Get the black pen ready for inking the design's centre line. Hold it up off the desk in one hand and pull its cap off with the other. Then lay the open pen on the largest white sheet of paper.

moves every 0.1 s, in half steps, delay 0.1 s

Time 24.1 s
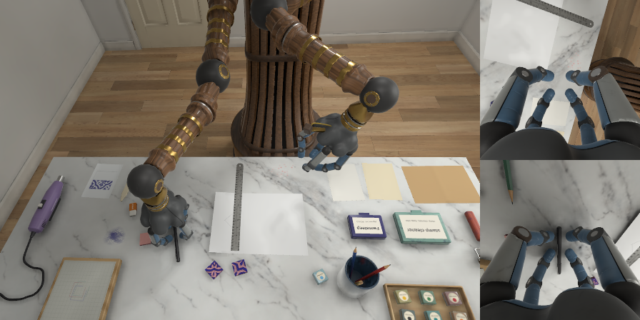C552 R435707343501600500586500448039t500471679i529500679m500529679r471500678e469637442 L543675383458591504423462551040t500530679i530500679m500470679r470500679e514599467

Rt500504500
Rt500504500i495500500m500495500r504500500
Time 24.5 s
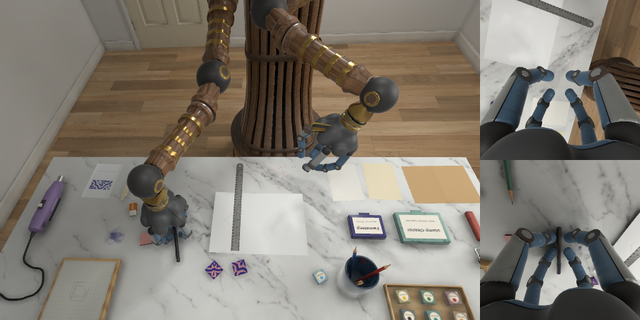C552 R435707343501600500586500449029t500476679i524500679m500524679r475500678e470638442 L543675383458591504423462551040t500530679i530500679m500470679r470500679e514599467

Rt500504500i495500500m500495500r504500500
Rt500504500i495500500m500495500r504500500
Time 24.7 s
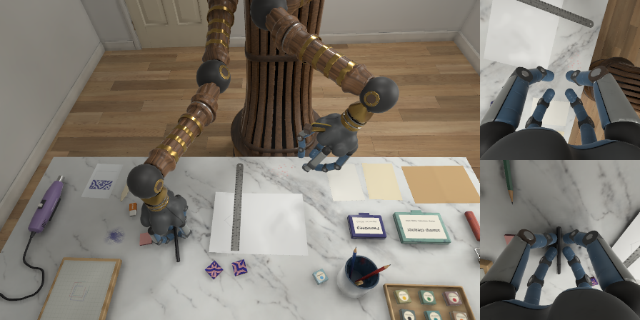C552 R436707343501600500586500449023t500478679i521500679m500521679r478500679e470638442 L543675383458591504423462551040t500530679i530500679m500470679r470500679e514599467

Rt500504500i495500500m500495500r504500500
Rt500505500i494500500m500495500r505500500
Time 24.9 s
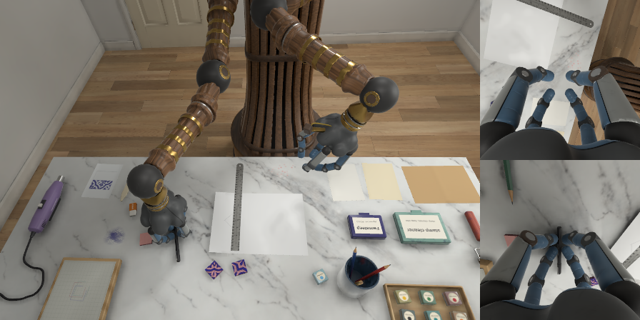C552 R435707343501600500586500449017t500481679i517500679m500517679r480500679e470638442 L543675383458591504423462551040t500530679i530500679m500470679r470500679e514599467

Rt500505500i494500500m500494500r505500500
Rt500501499i498500498m500498498r502500499
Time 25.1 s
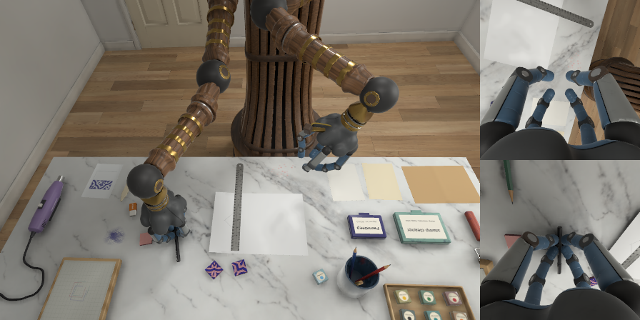C552 R435707343501600500586500449014t500483679i516500680m500516680r482500679e470637442 L543675383458591504423462551040t500530679i530500679m500470679r470500679e514599467

Rt500504496i491500494m500492494r507500495
Rt500504497m500492495
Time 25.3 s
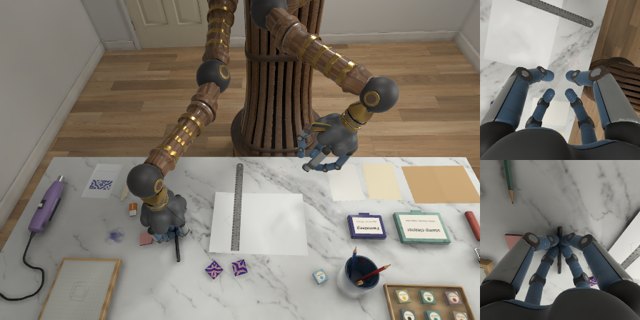C552 R435707343501600500586500449012t500483679i515501679m500515679r483500679e470637442 L543675383458591504423462551040t500530679i530500679m500470679r470500679e514599467

Ri494499497m499495497r505501497
R503490505 L500498500499502502500
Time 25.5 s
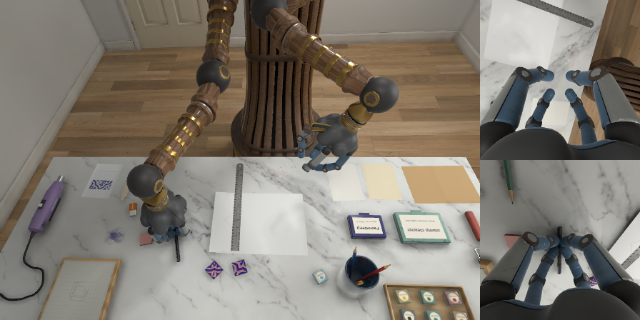C552 R435707343501600500586500449008t500485677i512501677m500513677r485499677e470637442 L543675383458591504423462551040t500530679i530500679m500470679r470500679e514599467

R503480505i496498498m499496498 L499496496499504504500
R509468507498498499500i494499497m500494497r505501498 L494494490498506506500
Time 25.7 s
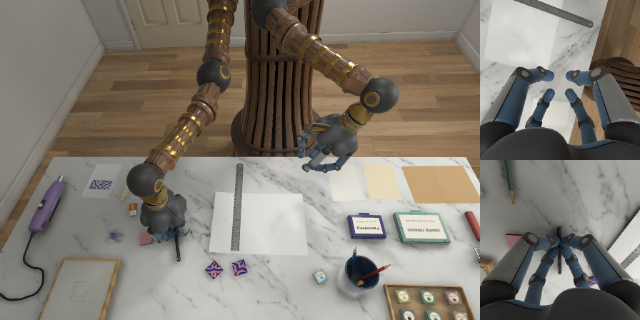C552 R436706343501600500586500449008t500486677i512501677m500513677r485499677e470638442 L543675383457590504424461552040t500530679i530500679m500470679r470500679e514599467

R518460509494494498500t500503498i493499496m500493496r506501497e529506502 L491490487498508508500e523476477
R535462518489488495500t500504497i492500495m500492495r507501496 L487488480499510510500e531458471
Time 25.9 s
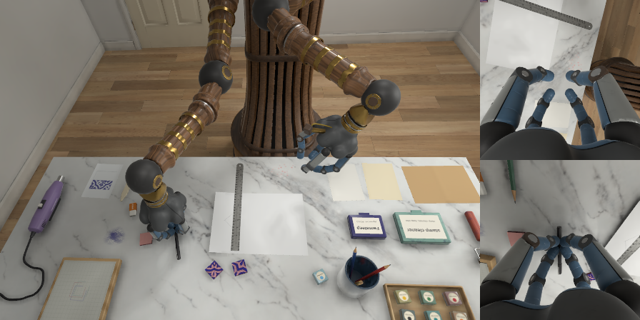C552 R436702343501600499586498450007t500486677i512500677m500512677r485499677e471638442 L542675382455589505426460554040t500530679i530500679m500470679r470500679e515599465

R551468524485482494500t500505497i491500494m499491495r508501495 L484484475499514512500e536474466
R561476527482478491500t500505497i490500494m499490494r509501495 L483484472497516512500e536492466
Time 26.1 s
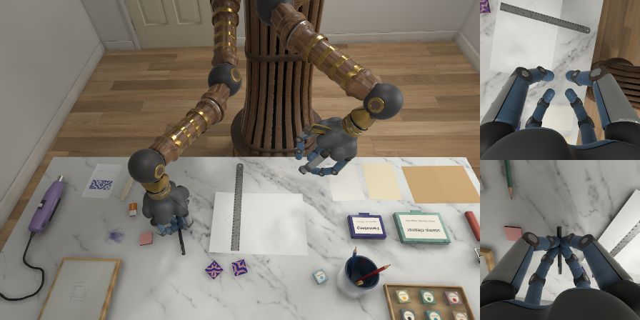C552 R443698346504600492590493457006t500486676i512501677m501512677r486498676e482646445 L539673378451587508432456559040t500530679i530500679m500470679r470500679e520593461

R566478531480476490500t500506497i489499494m499489494r510502495 L481484472496516514500
R566480533480474490500i487499493m500488493r511502494 L479484471498516514500
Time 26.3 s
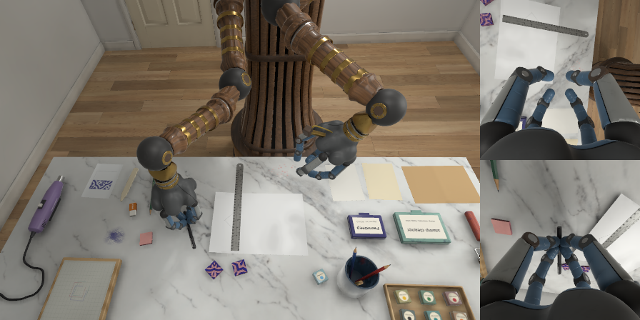C552 R448696348508599486592487463006t500487676i512501677m500512677r486498676e486650447 L537672376449585509436455562040t500530679i530500679m500470679r470500679e521592460

R568480531480474488500t500507496i486499492m500487492r512502493 L481484472498516514500
R569480529478474488500t500508496i485499491m499486492 L483484472496516515500e550490460
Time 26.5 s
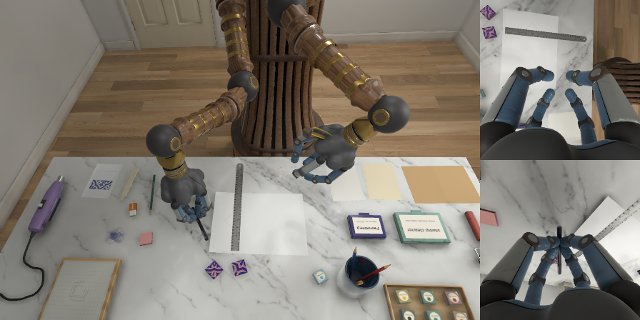C552 R455694351513597479595482474006t500487677i512501677m501512677r487498676e492657452 L535670372445583513443452566040t500530679i530500679m500470679r470500679e525592457

R569482529478474488500t500509495i484499490m499484491r514503492 L481484470496516515500e554482463
R569480529480474488500m500483490r515503491 L481484470496516515500e556492461
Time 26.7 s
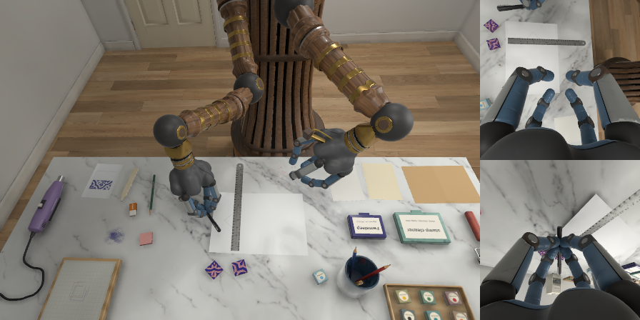C552 R465691354521593471596475488005t500487677i512501677m500512677r487497676e499664459 L532668368441579516452449571040t500530679i530500679m500470679r470500679e532590451

R569480529480474488500t500509494i483499489 L481484472498516514500
R569482529478474488500 L481484472498514514500
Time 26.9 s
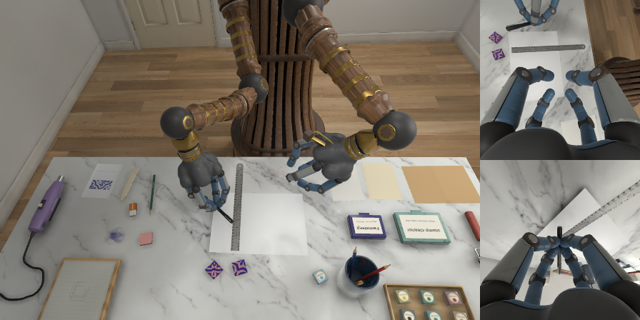C552 R470689356526591467596472496005t500487677i512501677m501512677r487497676e501666461 L530667366438577519458448574040t500530679i530500679m500470679r470500679e535589449

R569482529478474488500e527526530 L481486472496514514500
R567480529478472488500e526522528 L481486472496514514500
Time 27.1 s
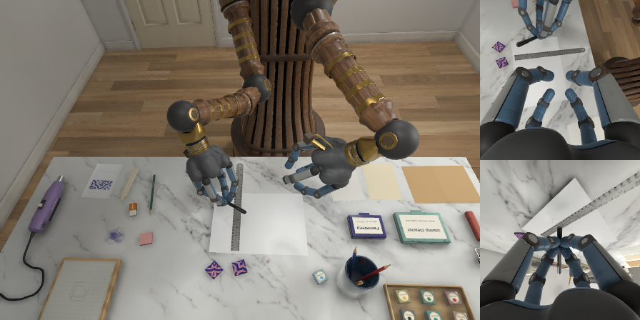C552 R480687360534586461594467511005t500487676i512501677m501512677r487497676e506672467 L527665361436573523466446577040t500530679i530500679m500470679r470500679e543591444

R567480527478472488500e522522527 L482486474498514514500
R565482526480476488500e517520528 L487490480499512512500
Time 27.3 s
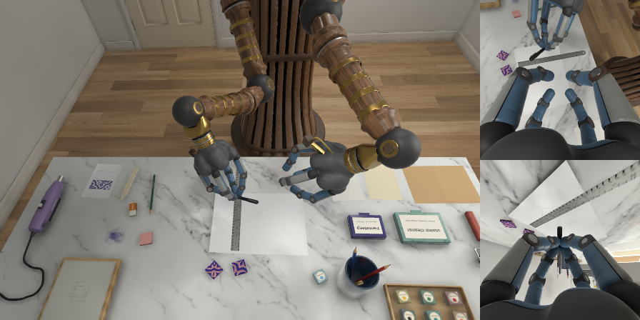C552 R487684363542581458591465523005t500487676i512501677m501512677r487497676e509675471 L525663358434570527474445579040t500530679i530500679m500470679r470500679e550593441

R560484525482478489500e516516525 L490492485497508510500
R544488520486482490500 L492492492498504508500
